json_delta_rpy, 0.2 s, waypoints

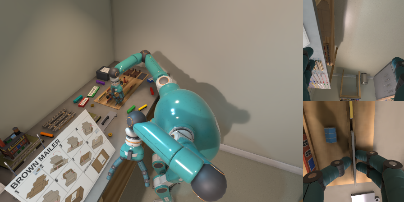R 405 -315 29, -8 3 -100, -90 43 8, 6, tips 0 -12 145, 12 10 147, -12 11 146. L 299 381 207, 12 47 -88, -96 27 1, 126, tips 0 75 145, 12 -74 147, -12 -74 147. Base. Camera 273 717 866, -9 -77 -63, -100 6 6

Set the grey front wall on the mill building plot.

{"right": {"position": {"x": 0.0, "y": 0.0, "z": 0.1}, "grip": 0.00, "thumb": {"thumb_x": 0.0, "thumb_y": 4.1, "thumb_z": 0.0}, "index": {"index_x": 0.0, "index_y": -5.0, "index_z": 0.0}, "middle": {"middle_x": 0.0, "middle_y": -5.1, "middle_z": 0.0}}, "base": {"forward": 0.0, "left": -0.1, "turn_left": 0.0}}
